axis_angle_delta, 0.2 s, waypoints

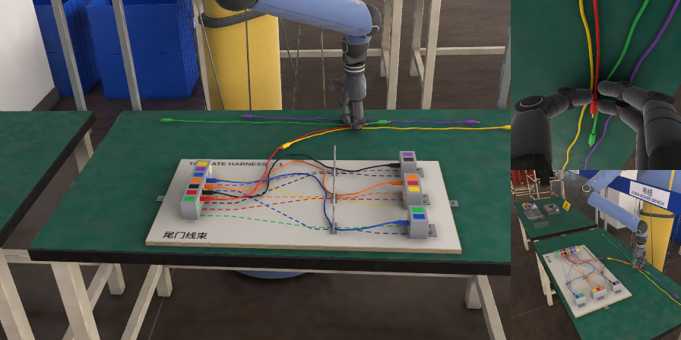R 532 -91 5, 0 0 -100, -85 53 0, 6, tips 0 -16 159, 15 12 160, -15 13 160. Base. Camera 1666 -1317 882, -68 51 -52, 62 78 -6

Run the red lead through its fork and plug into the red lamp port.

position: 0.0 0.0 -0.1; rotation: -0.43 -0.12 0.89 0.2; gripper: 0.0; thumb: 0.0 0.4 0.0; index: 0.0 -0.8 0.0; middle: 0.0 -0.5 0.0
base: 0.0 0.0 0.0
